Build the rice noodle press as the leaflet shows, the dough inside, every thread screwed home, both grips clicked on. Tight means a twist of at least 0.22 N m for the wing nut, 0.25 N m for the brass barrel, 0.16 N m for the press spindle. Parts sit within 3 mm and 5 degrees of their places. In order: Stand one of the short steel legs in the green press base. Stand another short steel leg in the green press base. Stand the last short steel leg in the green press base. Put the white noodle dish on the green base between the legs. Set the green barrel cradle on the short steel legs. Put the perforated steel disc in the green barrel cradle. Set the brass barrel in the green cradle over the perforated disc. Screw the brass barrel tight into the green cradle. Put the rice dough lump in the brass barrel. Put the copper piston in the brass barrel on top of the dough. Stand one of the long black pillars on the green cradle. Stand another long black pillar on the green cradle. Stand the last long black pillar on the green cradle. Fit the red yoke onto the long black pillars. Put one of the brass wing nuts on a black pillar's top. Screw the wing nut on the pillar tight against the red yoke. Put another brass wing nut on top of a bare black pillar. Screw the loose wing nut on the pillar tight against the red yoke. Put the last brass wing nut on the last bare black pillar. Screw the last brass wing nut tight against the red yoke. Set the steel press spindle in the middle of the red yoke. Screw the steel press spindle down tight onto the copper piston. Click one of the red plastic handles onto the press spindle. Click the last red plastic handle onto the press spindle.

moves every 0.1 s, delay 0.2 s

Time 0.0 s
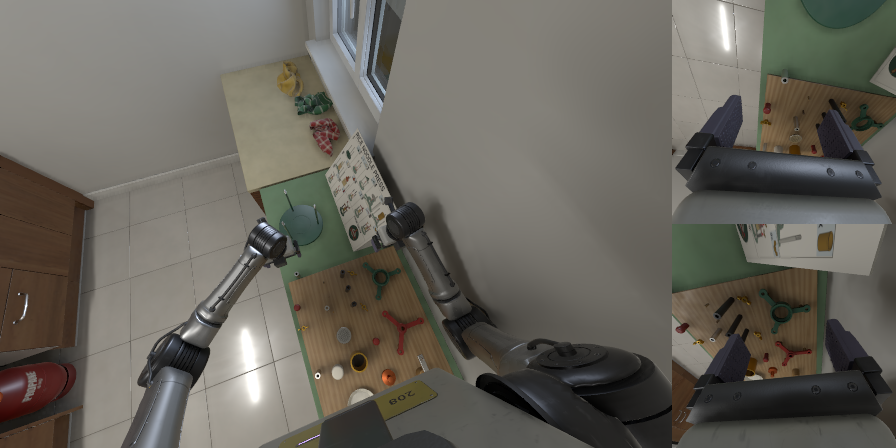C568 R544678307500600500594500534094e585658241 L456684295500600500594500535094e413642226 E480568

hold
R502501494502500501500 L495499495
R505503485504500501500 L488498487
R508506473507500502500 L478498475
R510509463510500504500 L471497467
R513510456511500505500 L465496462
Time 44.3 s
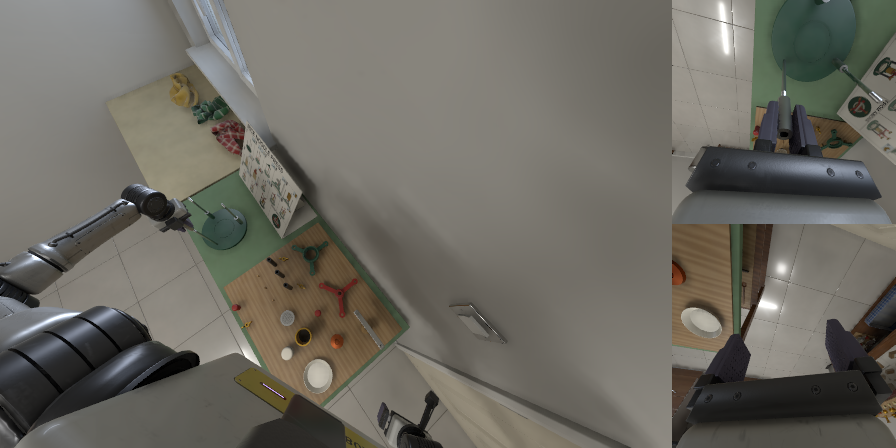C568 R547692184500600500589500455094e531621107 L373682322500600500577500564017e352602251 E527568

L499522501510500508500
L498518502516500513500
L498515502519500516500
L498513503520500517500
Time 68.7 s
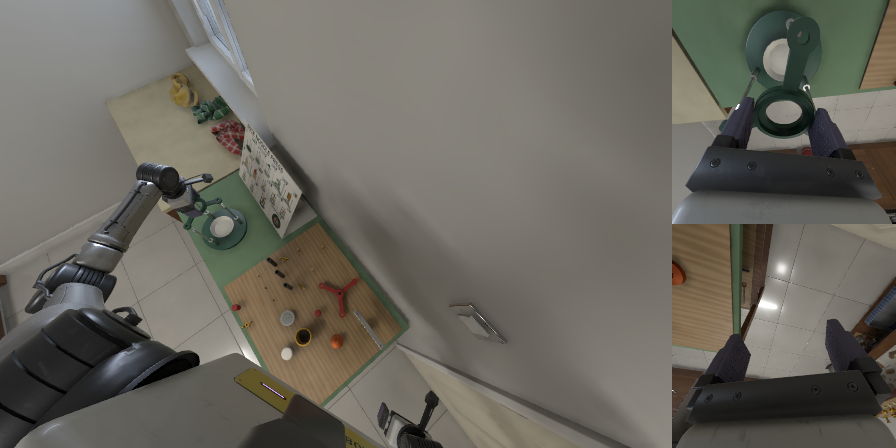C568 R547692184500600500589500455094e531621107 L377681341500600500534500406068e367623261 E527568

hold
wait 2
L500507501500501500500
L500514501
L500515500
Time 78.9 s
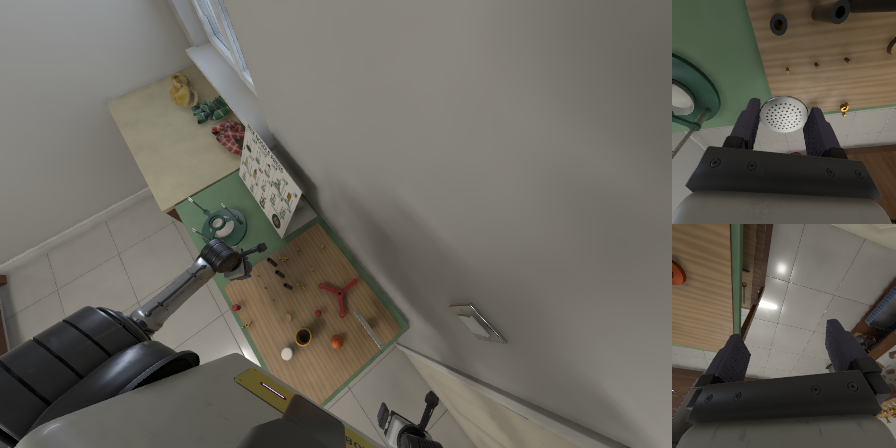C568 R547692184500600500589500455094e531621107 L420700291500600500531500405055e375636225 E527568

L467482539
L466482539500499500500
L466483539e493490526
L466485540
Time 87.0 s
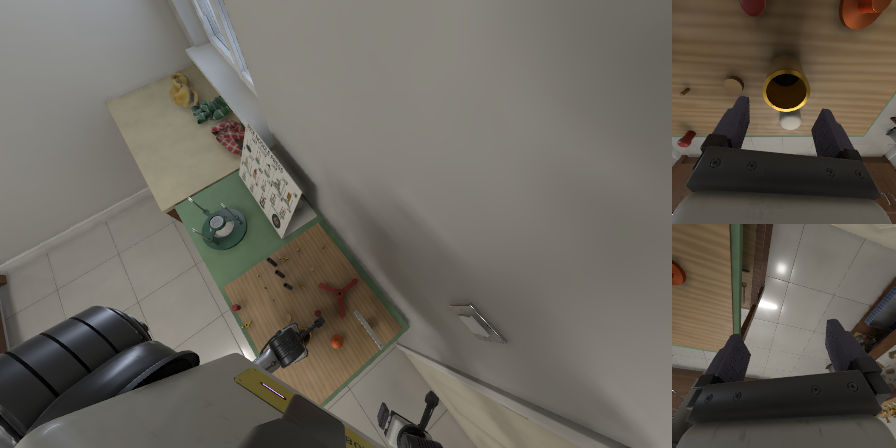C568 R547692184500600500589500455094e531621107 L471715231500600500545500411078e410640185 E527568

L511514506500499500500
L511518505
L505520502
L501516501
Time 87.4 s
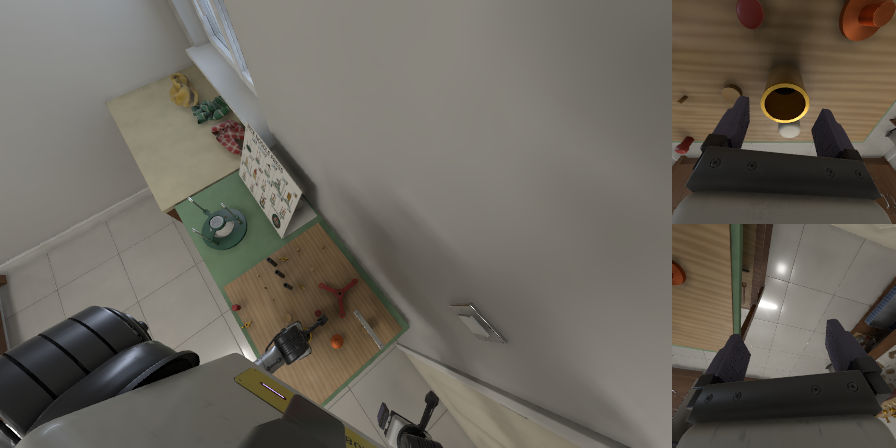C568 R547692184500600500589500455094e531621107 L474719232500600500546500411078e412642187 E527568

L500510501
L500505500
hold
hold
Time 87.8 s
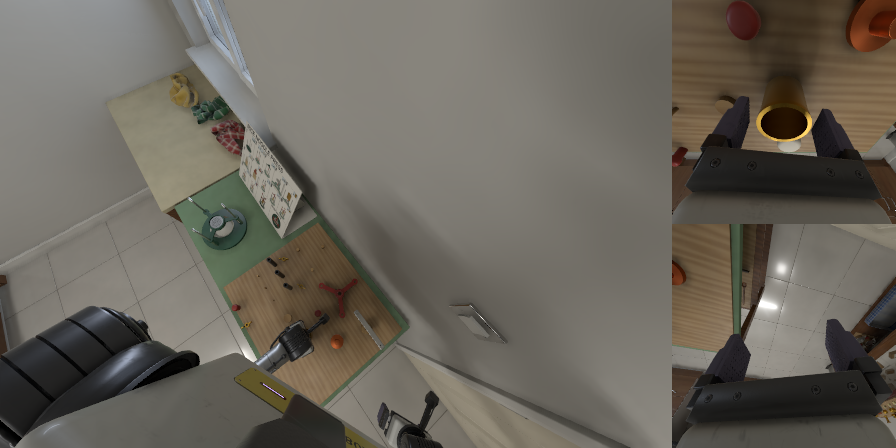C568 R547692184500600500589500455094e531621107 L475725232500600500546500411078e415644189 E527568

L500500501500500500469
hold
L500500500
hold
hold
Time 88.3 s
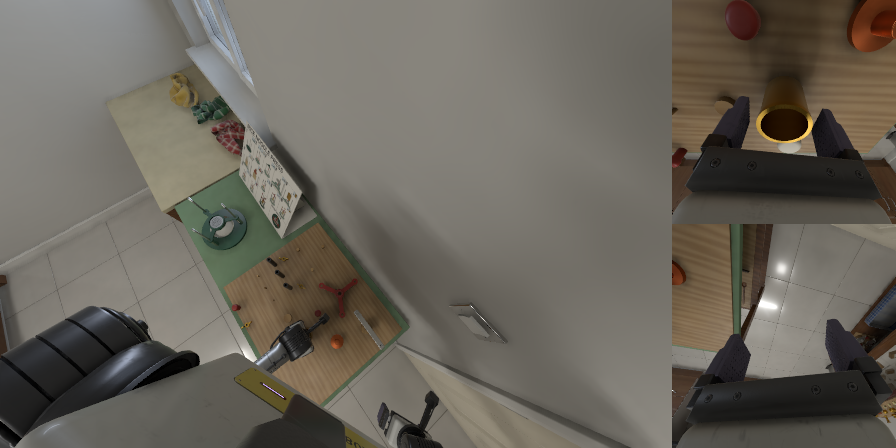C568 R547692184500600500589500455094e531621107 L475726233500600500546500411074e415645189 E527568

hold
hold
hold
L498490503500498500500
L494480507500493500500
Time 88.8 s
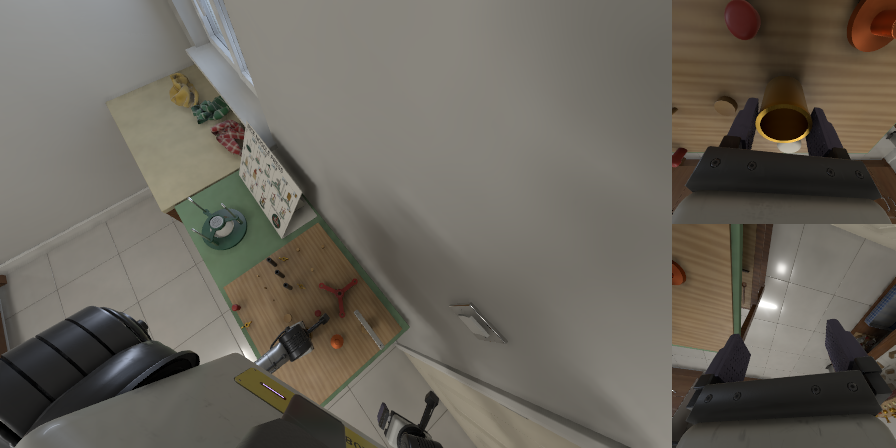C568 R547692184500600500589500455094e531621107 L475725232500600500546500411059e415645189 E527568

L484475518500483500500
L474475529500473500500
L467479537500467500500
L465483539500464500500
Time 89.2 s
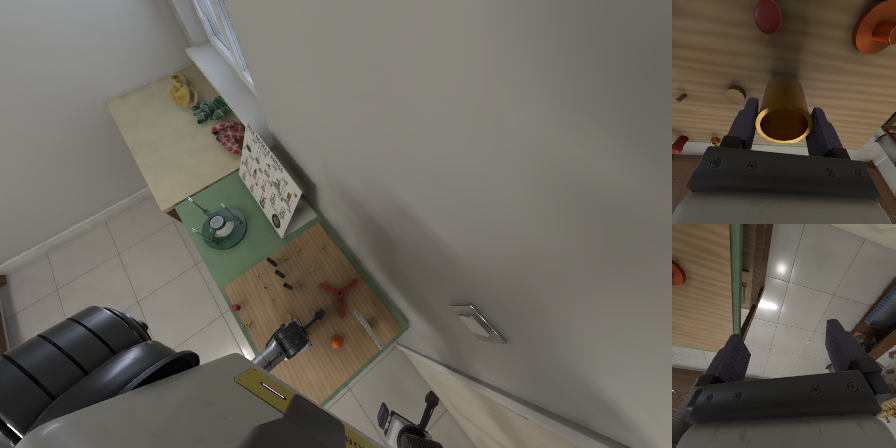C568 R547692183500600500589500455094e531621107 L472719236500600500557500418059e414643187 E527568

L465485540500463500500
L465485540501463500500
L465485540501464501500
L465485540500464501500
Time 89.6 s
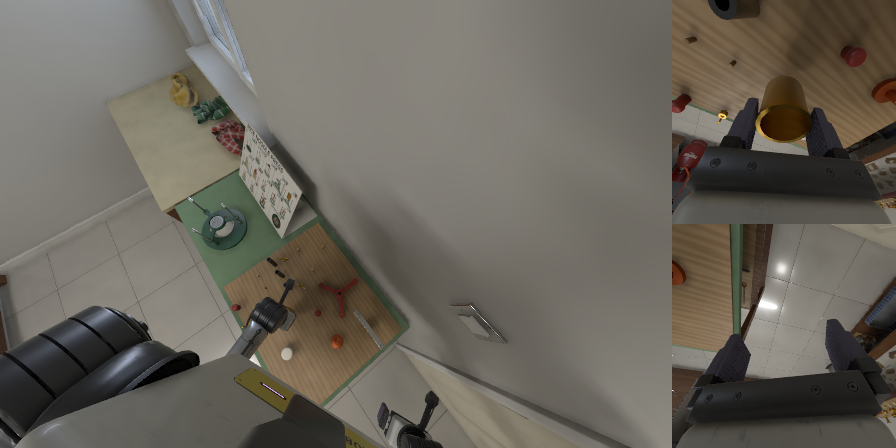C568 R547692183500600500589500455094e531621107 L457711252501600499590499457059e417642185 E527568

L465485541500463501500
L466485541500463500500
L465485540500463500500
L465485540501464501500
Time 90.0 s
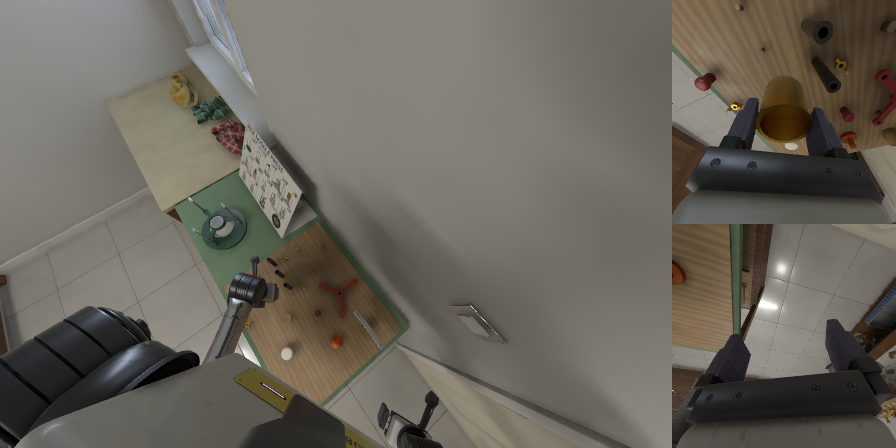C568 R547692184500600500589500455094e531621107 L441705269500600500599500511059e425647190 E527568

L465485541501464501500
L465485541500463501500
L464485541500463501500
L464485541500463501500
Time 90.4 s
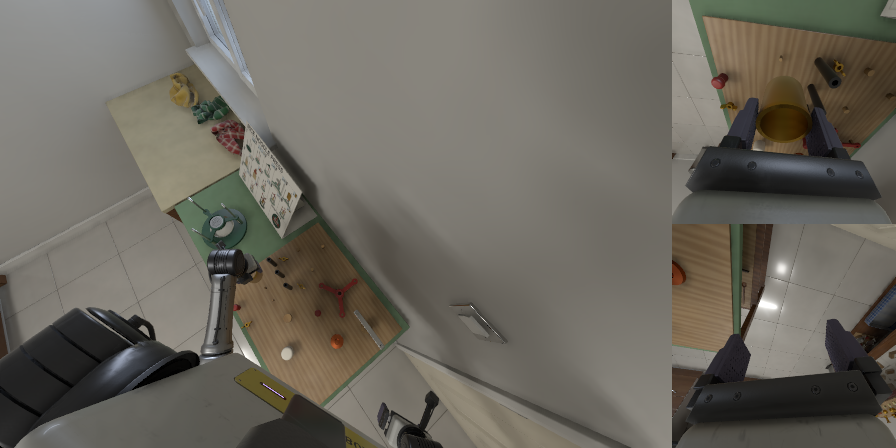C568 R547692183500600500589500455094e531621107 L426699286501600501579499561059e432655205 E527568

L465484541500463501500
L465484541500464501500
L464484542500464501500
L464485542500463501500
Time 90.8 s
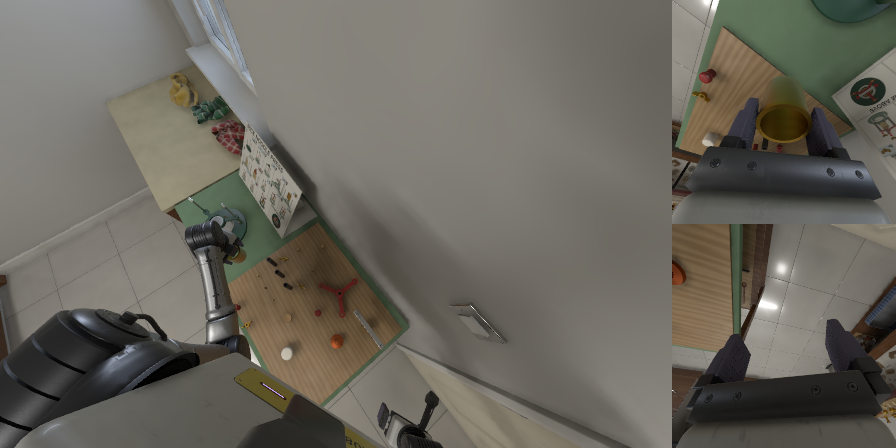C568 R547692183500600500589500455094e531621107 L411692303500600500534500594059e436660227 E527568

L464486542500463501500
L464488542501463501500
L463492542501463501500
L464497541500464501500
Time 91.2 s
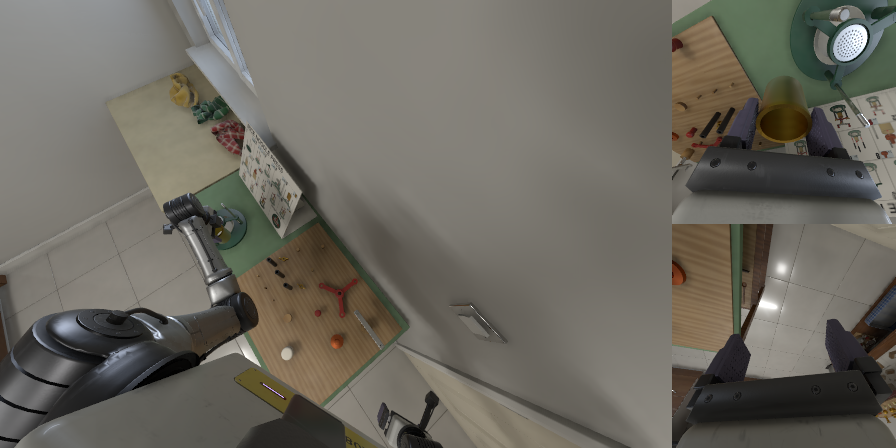C568 R547692184500600500589500455094e531621107 L396687320500600500480500598059e436659252 E527568

L468507536500468501500
L475517528500473501500
L486525516500484501500
L495527506
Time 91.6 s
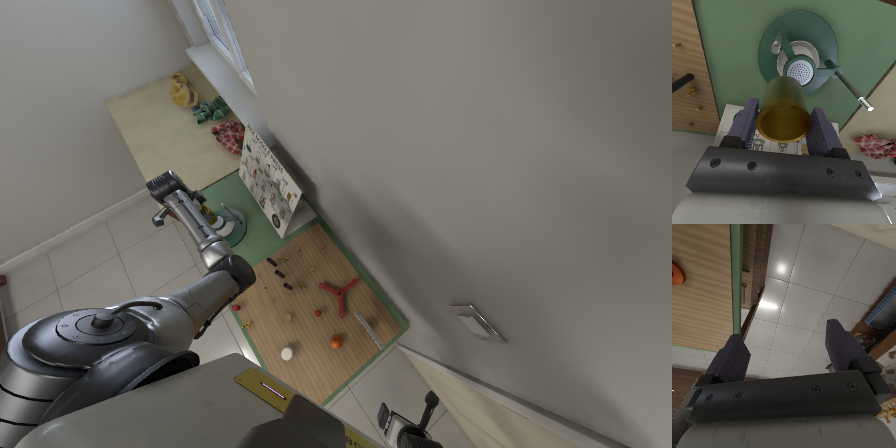C568 R547692184500600500589500455094e531621107 L381687337501600500433500574059e432652275 E527568

L499522501
L499513500500500501500
L499505501
hold
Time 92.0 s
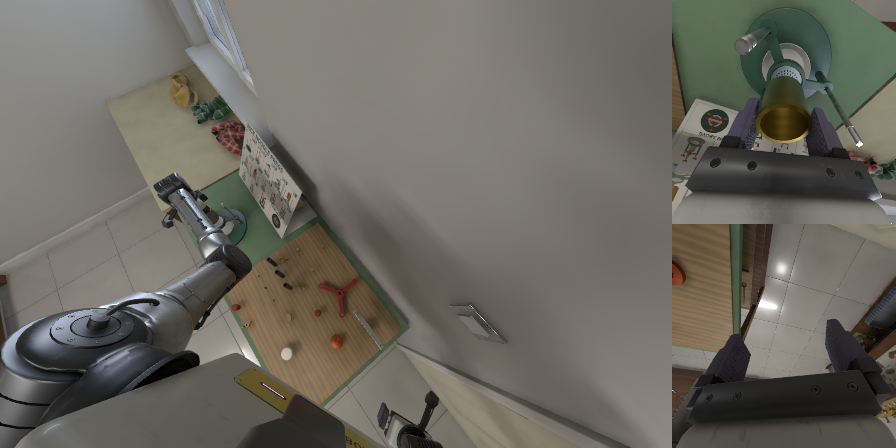C568 R547692183500600500589500455094e531621107 L377698341500600500423500564059e430650279 E527568

hold
hold
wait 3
L498506501
L498512501
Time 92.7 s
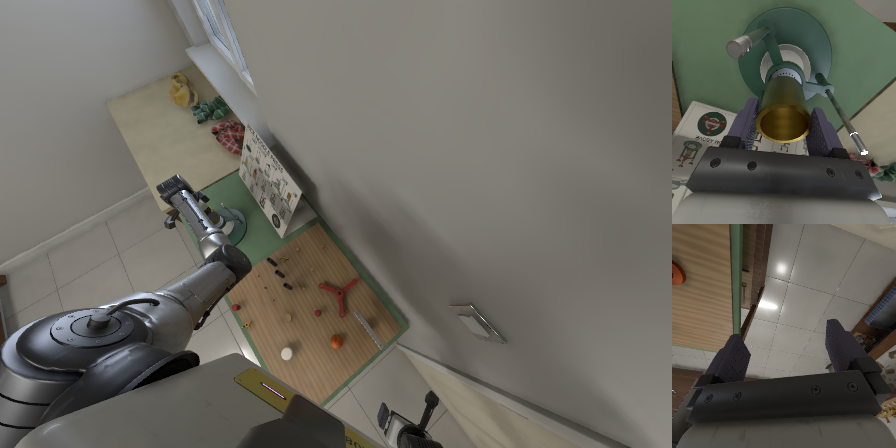C568 R547692184500600500589500455094e531621107 L377699341500600500423500564059e430650279 E527568

L498512500
L499510500
L500507500
L500505500
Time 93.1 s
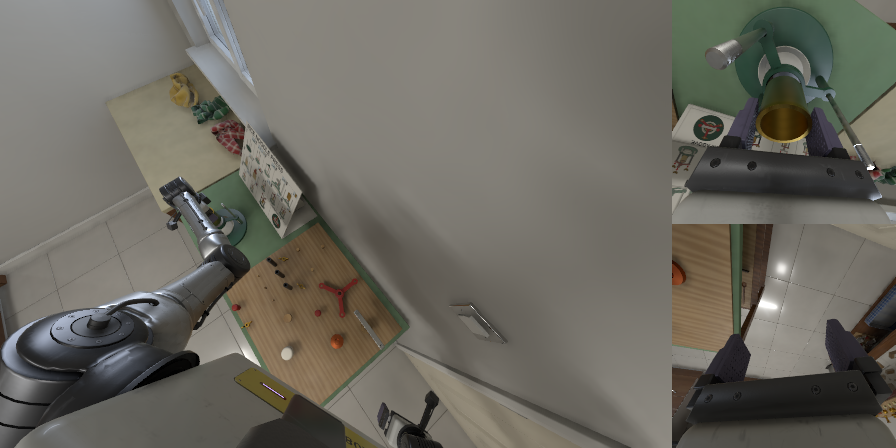C568 R547692184500600500589500455094e531621107 L376703341500600500423500564059e429650279 E527568

hold
hold
L500501501
L501502501501504499500
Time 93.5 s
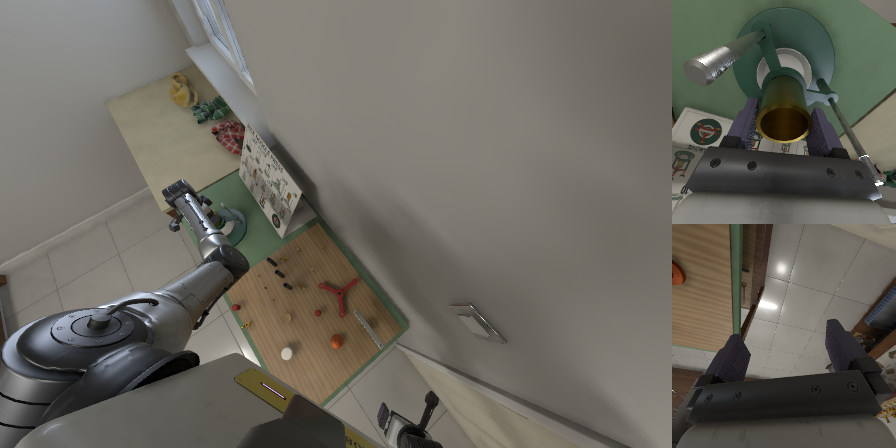C568 R547692184500600500589500455094e531621107 L376706341500600500423500564059e428650279 E527568

L501502501501523499500e488503491
L500502500500544499500
L500502500500554500500
L500502500500556500500
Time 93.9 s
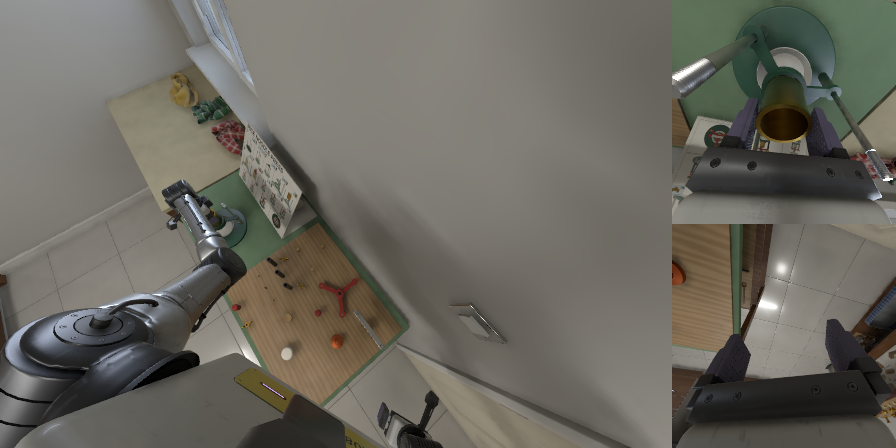C568 R547692183500600500589500455094e531621107 L377706341500600501439500579059e427650277 E527568

L500502500500556499500
L500502500500556499500
L500502500500557500500
L500502500500557500500
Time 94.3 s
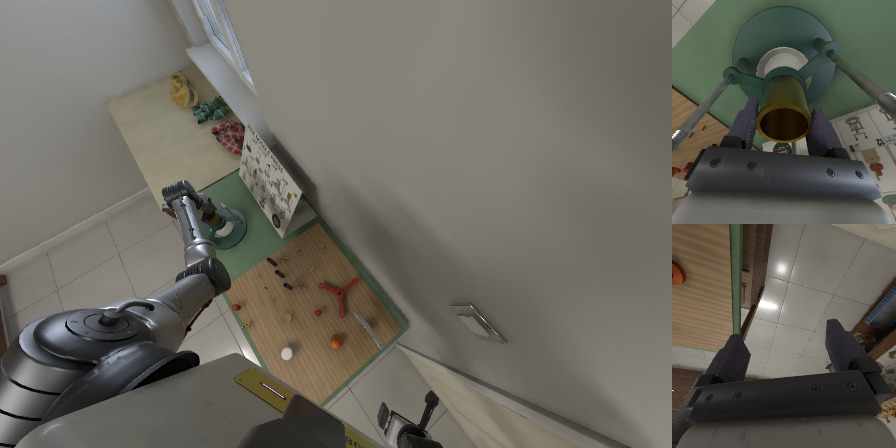C568 R547692184500600500589500455094e531621108 L377706341501600500517500599059e417651271 E527568

L500502500500556500500
L500502500500556500500
L499502500499556500500
L499502500499556500500
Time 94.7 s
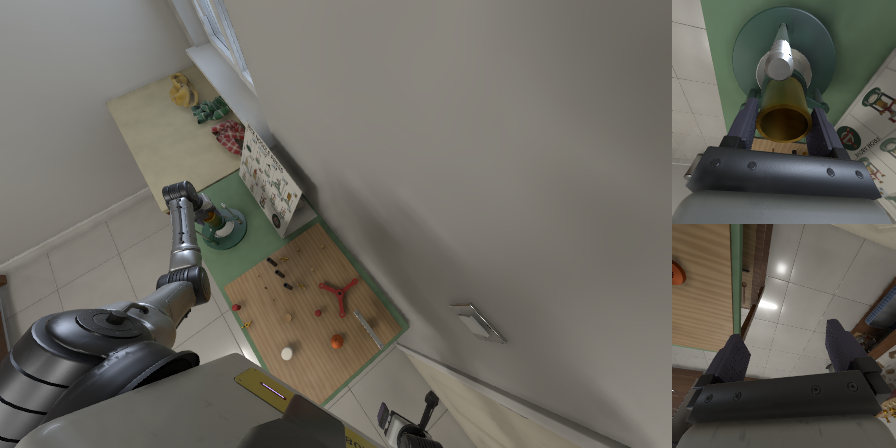C568 R547692184500600500589500455094e531621107 L377706341500600500584500554059e406650266 E527568

L499502500500557500500
L499502500500557500500
L499502500500556500500
L499502500500556500500
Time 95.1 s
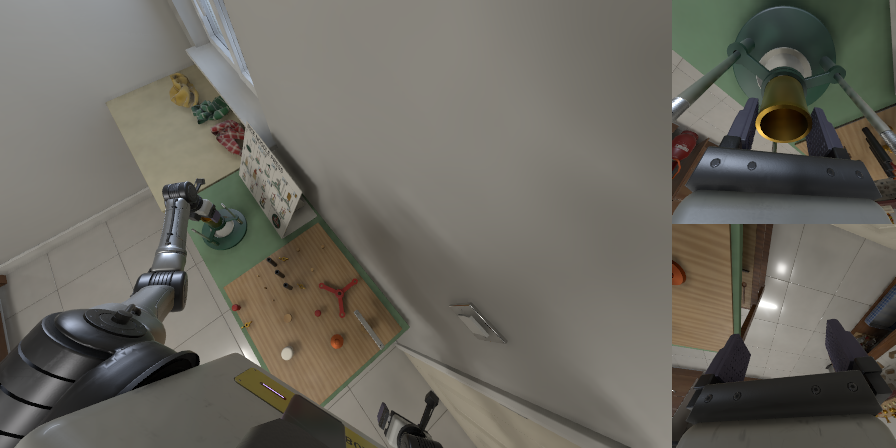C568 R547692184500600500589500455094e531621107 L377706341500600500597500474059e395646263 E527568

L499502500500556500500
L499502500500556500500e483487502
L499502500500557500500
L499502500500557500500
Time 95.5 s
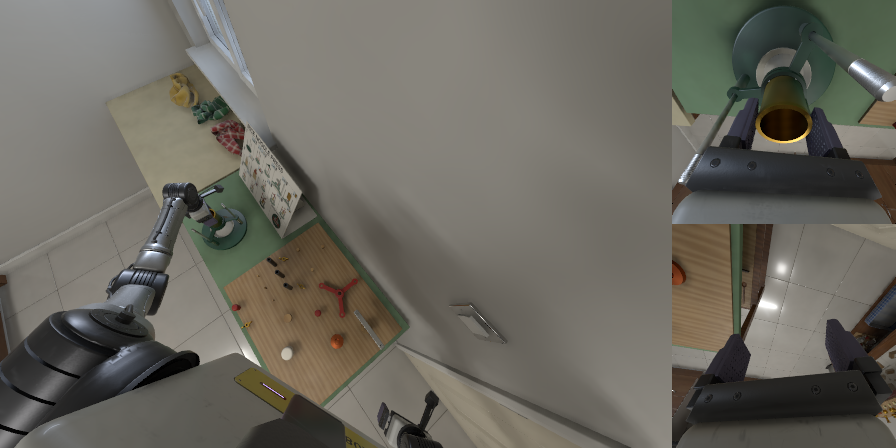C568 R547692184500600500589500455094e531621107 L377706341500600500547500412059e386640262 E527568

L499502500500556500500
L499502500500556500500
L499502500500556500500e489488506
L499503500500552500510
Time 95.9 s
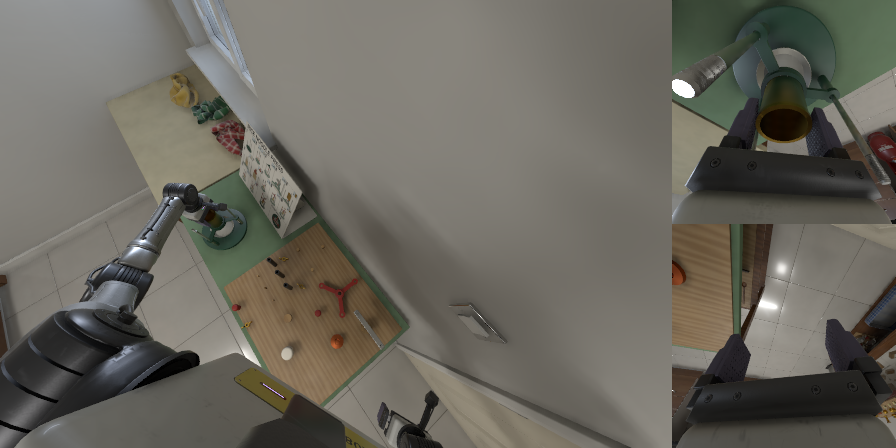C568 R547692184500600500589500455094e531621107 L377706341500600500466500406059e379634264 E527568

L499502500500534500500
hold
L500501501
hold
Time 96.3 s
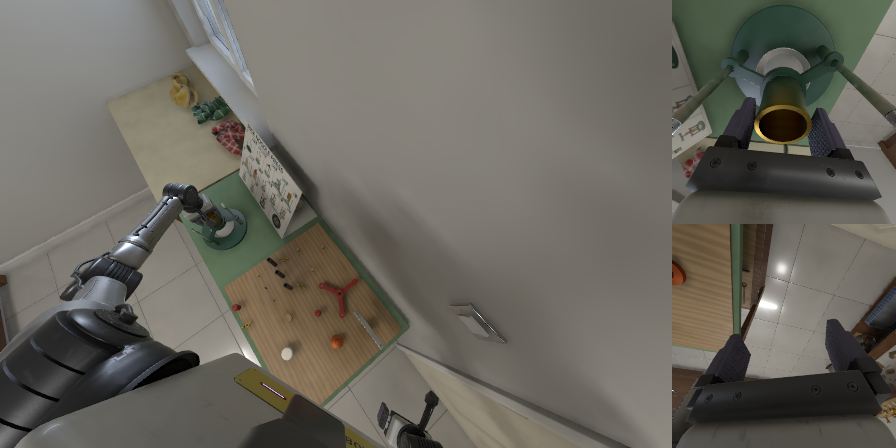C568 R547693184500600500589500455094e531621107 L376707341500600500419500442068e374629265 E527568

hold
hold
L500498499500477500500
L501496499499454500500
L501497499499445500500
